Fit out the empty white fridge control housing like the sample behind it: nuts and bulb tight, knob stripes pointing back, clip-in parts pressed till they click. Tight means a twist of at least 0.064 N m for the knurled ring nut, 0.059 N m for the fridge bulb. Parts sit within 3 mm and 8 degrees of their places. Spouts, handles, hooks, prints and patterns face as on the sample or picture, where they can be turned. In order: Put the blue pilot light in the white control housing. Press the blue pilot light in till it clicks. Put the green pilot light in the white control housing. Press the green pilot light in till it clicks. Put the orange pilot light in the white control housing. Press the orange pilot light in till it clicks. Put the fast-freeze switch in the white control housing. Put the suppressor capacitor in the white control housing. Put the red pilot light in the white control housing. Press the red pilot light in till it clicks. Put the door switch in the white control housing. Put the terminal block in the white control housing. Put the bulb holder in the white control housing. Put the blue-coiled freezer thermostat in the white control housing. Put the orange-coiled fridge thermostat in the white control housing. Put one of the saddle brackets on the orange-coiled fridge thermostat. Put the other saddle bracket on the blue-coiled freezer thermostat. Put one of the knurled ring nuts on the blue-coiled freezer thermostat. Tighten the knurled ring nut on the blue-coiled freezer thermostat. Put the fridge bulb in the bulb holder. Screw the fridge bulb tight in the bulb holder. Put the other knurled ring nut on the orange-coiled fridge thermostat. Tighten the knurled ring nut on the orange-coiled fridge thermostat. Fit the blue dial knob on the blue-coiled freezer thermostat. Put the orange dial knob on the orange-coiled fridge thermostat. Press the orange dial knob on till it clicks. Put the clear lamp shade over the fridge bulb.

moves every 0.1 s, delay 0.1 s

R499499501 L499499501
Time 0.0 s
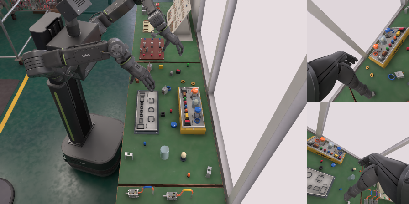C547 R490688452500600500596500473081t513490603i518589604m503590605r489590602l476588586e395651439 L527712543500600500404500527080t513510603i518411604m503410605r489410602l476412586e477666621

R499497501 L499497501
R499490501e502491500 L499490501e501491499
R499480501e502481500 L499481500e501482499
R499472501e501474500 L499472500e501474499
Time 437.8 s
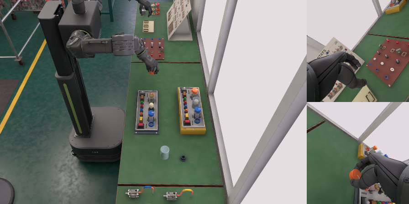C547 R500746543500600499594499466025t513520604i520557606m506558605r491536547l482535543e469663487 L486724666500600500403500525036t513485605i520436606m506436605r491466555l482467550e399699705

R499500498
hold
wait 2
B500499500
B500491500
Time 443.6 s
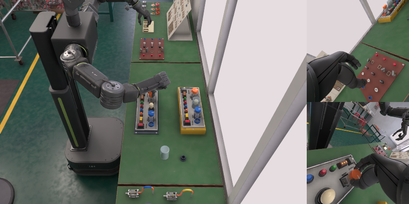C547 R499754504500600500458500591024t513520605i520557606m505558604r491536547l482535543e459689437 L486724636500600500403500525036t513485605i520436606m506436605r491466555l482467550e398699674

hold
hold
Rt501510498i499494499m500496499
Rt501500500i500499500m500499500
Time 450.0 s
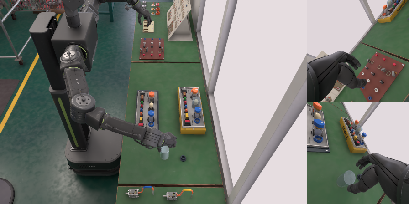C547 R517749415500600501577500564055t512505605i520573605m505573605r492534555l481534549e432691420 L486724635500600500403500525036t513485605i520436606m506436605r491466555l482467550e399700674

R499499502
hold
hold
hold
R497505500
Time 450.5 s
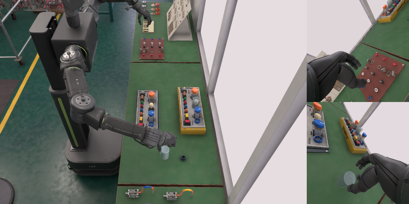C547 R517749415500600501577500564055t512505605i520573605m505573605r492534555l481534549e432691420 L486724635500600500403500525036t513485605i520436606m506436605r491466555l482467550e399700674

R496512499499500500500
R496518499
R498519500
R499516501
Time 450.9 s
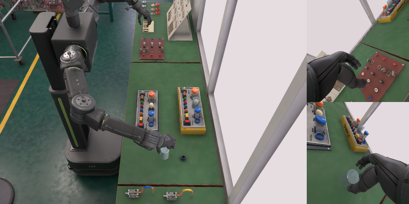C547 R516753415500600500577500564055t512505605i520573605m505573605r492534555l481534549e432692420 L486724635500600500403500525036t513485605i520436606m506436605r491466555l482467550e399700674

R499511500
R499506500
hold
R499500501
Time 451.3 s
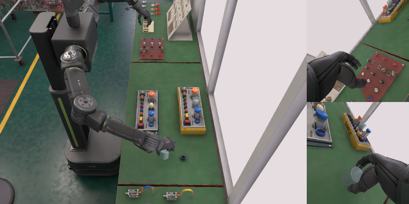C547 R516757415500600500577500564055t512505605i520573605m505573605r492534555l481534549e433693420 L486724635500600500403500525036t513485605i520436606m506436605r491466555l482467550e399700674

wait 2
Rt500502500i499496500m500497500l501499501
Rt500504500i500494500m500495500
Ri500494500
Rt500504500i500494500m500495500
Rt500503500i500495500m500495500
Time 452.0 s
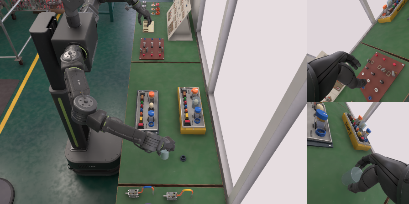C547 R516758415500600500577500564048t512508605i520568605m505569605r492534555l482533550e433693420 L486724635500600500403500525036t513485605i520436606m506436605r491466555l482467550e399700674

Rt500504500i500495500m500495500
Rt500504500i500495500m500495500
Rt500504500i500496500m500495500
Rt501500500i500498500m500495500
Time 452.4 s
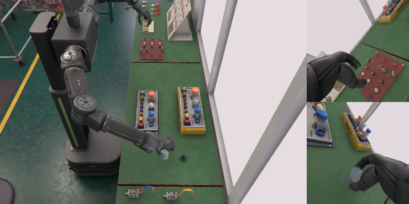C547 R516758415500600500577500564039t512512605i520563605m505563605r492534555l482533550e433693420 L486724635500600500403500525036t513485605i520436606m506436605r491466555l482467550e399700674

Rt501505499m500499499
Rt501513498i499496499m500496498r500500498l500500498
Rt501521496i499492498m500493497
R499498500t501520496i499491498m500491497r500500498l501500498
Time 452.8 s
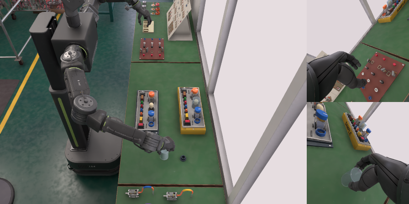C547 R516758415500600500577500564036t513513604i520562605m505562605r492534555l482533550e433693420 L486724635500600500403500525036t513485605i520436606m506436605r491466555l482467550e399700674

R499495500t501520496i499490498m500489497r500500498l501500498
R499491500r500500498
R499484501r500500498l500500498
R499480501r500500498l500500498
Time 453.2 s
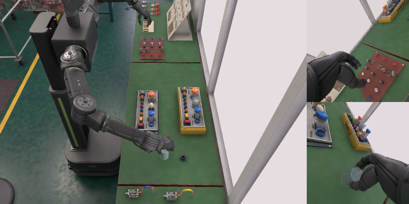C547 R516756415500600500577500564034t513514604i520561605m505561605r492534552l483533547e433693420 L486724635500600500403500525036t513485605i520436606m506436605r491466555l482467550e399700674

R499483500
Rm500490497r500500498l500500498
hold
hold
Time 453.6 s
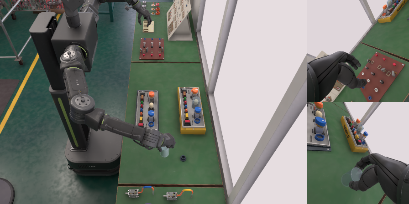C547 R516751415500600500577500564034t513514604i520561605m505561605r492534550l482533545e432692420 L486724635500600500403500525036t513485605i520436606m506436605r491466555l482467550e399700674

R499486502r500501498l500501499
R498472505
R496457513
R493451523e485488497
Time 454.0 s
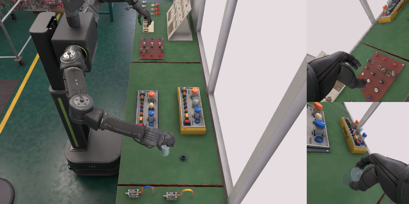C547 R516747415500600500577500564034t513514604i520561605m505561605r492535548l482534544e430691419 L486724635500600500403500525036t513485605i520436606m506436605r491466555l482467550e399700674

R491452534
R489458544
R487468551
R486476556
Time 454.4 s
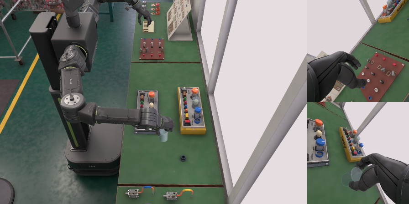C547 R514731426500600499577500564034t513514604i520561605m505561605r492535548l482534543e424688418 L486724635500600500403500525036t513485605i520436606m506436605r491466555l482467550e399700674

R485483559
R485488561
R485493562
R485497562
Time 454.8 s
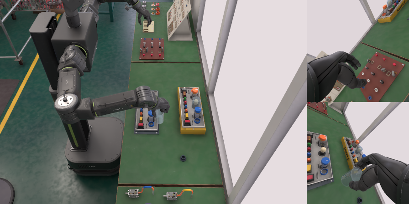C547 R509724446500600499577501564034t513514604i520561605m505561605r492535548l482534543e420688417 L486724635500600500403500525036t513485605i520436606m506436605r491466555l482467550e399700674

R485501562
R485506561
R485514560e514493504
R486523556e517494504
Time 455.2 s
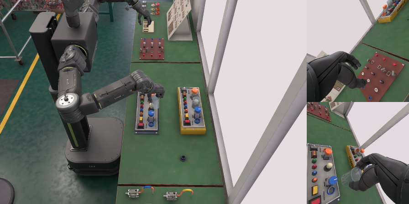C547 R504723468500600499577501564034t513514604i520561605m505561605r492535548l482534543e422687417 L486724635500600500403500525036t513485605i520436606m506436605r491466555l482467550e399700674

R489535545e518496505
R491546533
R494552518
R496552508
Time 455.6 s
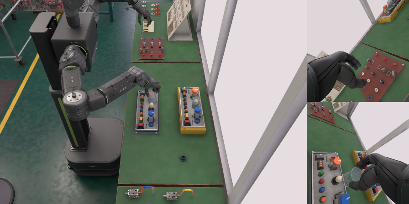C547 R500735485500600499577501564034t513514604i520561605m505561605r492535548l482534543e429686419 L486724636500600500403500525036t513485605i520436606m506436605r491466555l482467550e399700674

R498544502501500500500
R499533500
R499519499
hold
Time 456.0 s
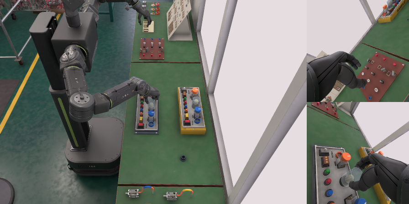C547 R500751487500600500577500564034t513514604i520561605m505561605r492535548l482534543e432689420 L486724635500600500403500525036t513485605i520436606m506436605r491466555l482467550e399700674

hold
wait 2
R499499500
R499501500
R499504500
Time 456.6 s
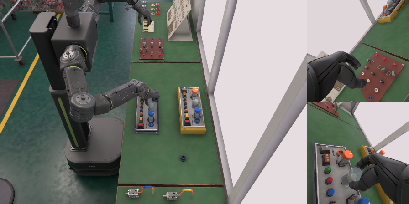C547 R500753487500600500577500564034t513514604i520561605m505561605r492535548l482534543e432690420 L486724635500600500403500525036t513485605i520436606m506436605r491466555l482467550e399700674

R499506500
R499506499
hold
R499501500
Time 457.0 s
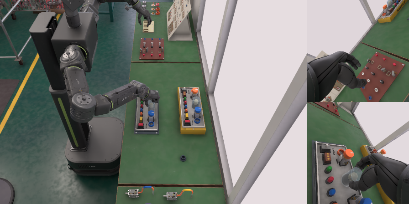C547 R500755487500600500577500564034t513514604i520561605m505561605r492535548l482534543e432690420 L486724635500600500403500525036t513485605i520436606m506436605r491466555l482467550e399700674

hold
hold
R499500500
hold
hold
hold
R499500499
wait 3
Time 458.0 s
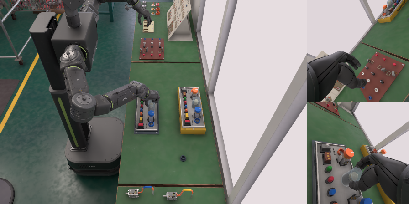C547 R500755487500600500577500564034t512514604i520561605m505561605r492535548l482534543e432690420 L486724636500600500403500525036t513485605i520436606m506436605r491466555l482467550e399700674

R499503499t501525493i499488497m499488496r499501499l500501499
R499505499t502527493m499487496
R499506499i498487497
R499508499
R499510499
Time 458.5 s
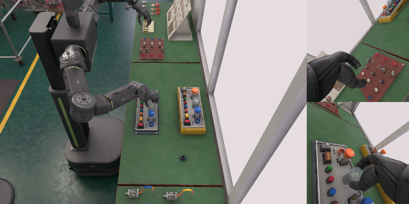C547 R500756487500600500577500564034t512514604i520560605m504561605r491536547l482535542e433690420 L485724636500600500403500525036t513485605i520436606m506436605r491466555l482467550e399700674

R499512499
R499513499
R499514498
hold
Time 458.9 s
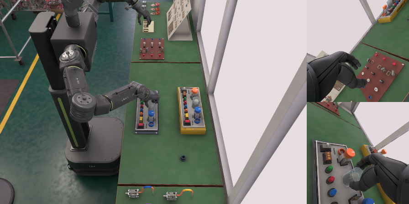C547 R500756487501600500577500564033t511514604i520560605m504561604r491536547l482535542e433691420 L485724636500600500403500525036t513485605i520436606m506436605r491466555l482467550e399700674

hold
hold
R499506498t501514498i499494499m500494499
R499501498t500501500i500500501m500500501
R500500498t500499500i500501500m500501500
